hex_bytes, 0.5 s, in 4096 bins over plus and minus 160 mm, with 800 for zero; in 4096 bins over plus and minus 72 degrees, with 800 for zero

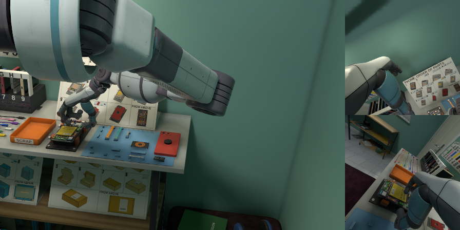R -309 654 1257, 0 100 0, -98 0 19, 33, tips 24 22 136, 23 96 140, 9 55 92. L -343 197 1368, 0 100 0, -2 0 -100, 119, tips 22 14 152, 30 -130 154, 6 -130 154. Camera 707, 3 42 91, 100 -7 0

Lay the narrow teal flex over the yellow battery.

7057137FE8017FE80DD7780088A7DF82177A7D8800800800802800800800800800000800800800800800800800800800
